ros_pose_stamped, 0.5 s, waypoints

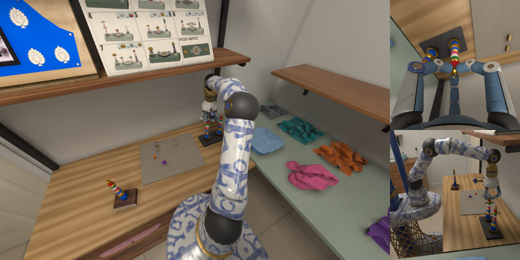R 546 -237 973, 0 0 -100, 78 62 0, 9, tips 0 -13 132, 10 5 132, -11 5 132. Base. Camera 14 115 1501, 65 -32 -69, -44 -90 0
pose: {position: {x: 0.5461, y: -0.2372, z: 0.9735}, orientation: {x: 0.435, y: 0.900, z: 0.001, w: 0.001}}
gripper: {position: 0.0085}
thumb: {thumb_x: 0.0000, thumb_y: -0.0130, thumb_z: 0.1320}
index: {index_x: 0.0099, index_y: 0.0052, index_z: 0.1320}
middle: {middle_x: -0.0115, middle_y: 0.0053, middle_z: 0.1319}
base: {forward: 0.0000, left: 0.0000, turn_left: 0.000}

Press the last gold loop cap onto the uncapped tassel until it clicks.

pose: {position: {x: 0.5460, y: -0.2373, z: 0.9721}, orientation: {x: 0.439, y: 0.899, z: -0.001, w: 0.002}}
gripper: {position: 0.0170}
thumb: {thumb_x: 0.0000, thumb_y: -0.0191, thumb_z: 0.1323}
index: {index_x: 0.0150, index_y: 0.0079, index_z: 0.1325}
middle: {middle_x: -0.0161, middle_y: 0.0080, middle_z: 0.1324}
base: {forward: 0.0001, left: -0.0001, turn_left: 0.000}
